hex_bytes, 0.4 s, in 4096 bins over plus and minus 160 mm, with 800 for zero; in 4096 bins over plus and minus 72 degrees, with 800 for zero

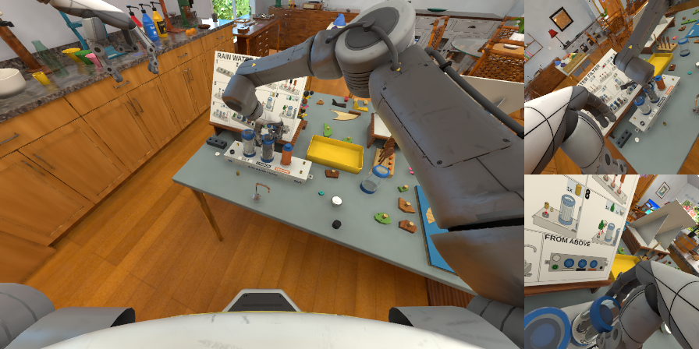R 27 445 552, 0 100 0, 92 0 38, 50, tips 13 14 134, 26 81 135, 7 80 135, -11 44 67. L -299 162 452, 0 100 0, -70 0 -71, 62, tips 12 -12 134, 26 -90 135, 6 -90 135, -11 -43 71. Base. Head 0 50. Camera 594, 0 77 64, 100 0 0

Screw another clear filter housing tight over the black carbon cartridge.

7FE8037F78008008008077EA6B983881488F81880189D83180080080C8027FC7FF800800800674800800800800800800800800800800800800800800800800800
